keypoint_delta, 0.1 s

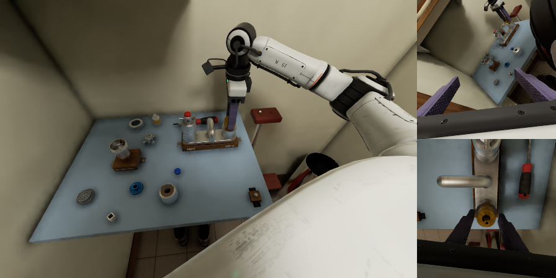R 80 383 441, 0 100 1, 3 -1 100, 55. L -341 167 -119, 17 38 91, 70 60 -38, 128. Base. Head -30 48. Camera 497, 0 74 67, 100 0 0

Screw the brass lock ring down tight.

R500500500501500526499500474 B500500500
